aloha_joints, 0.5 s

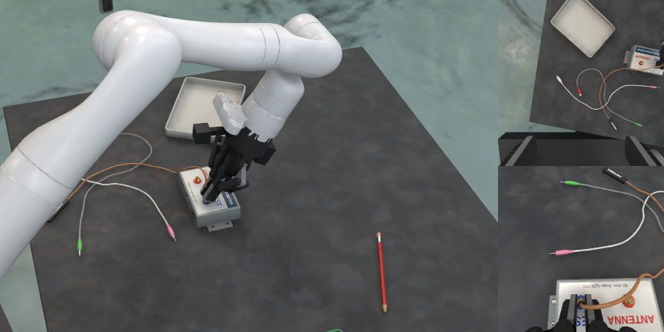R joints 10 54 9 54 -16 102 -15, 542 -221 912, -49 11 -86, 23 97 0, 8. L joints 32 27 -8 46 4 106 142, 458 39 1180, 0 0 -100, 0 -100 0, 85. Camera 37 -1129 1903, 40 63 -67, 86 -51 4
[0.560, 0.478, -0.148, 0.810, 0.071, 1.856, 2.470, 1.00, 0.177, 0.937, 0.157, 0.947, -0.271, 1.778, -0.264, 0.09]

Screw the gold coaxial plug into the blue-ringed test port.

[0.559, 0.478, -0.148, 0.810, 0.070, 1.856, 2.470, 1.00, 0.115, 0.832, 0.233, 1.178, -0.478, 1.599, -0.538, 0.06]
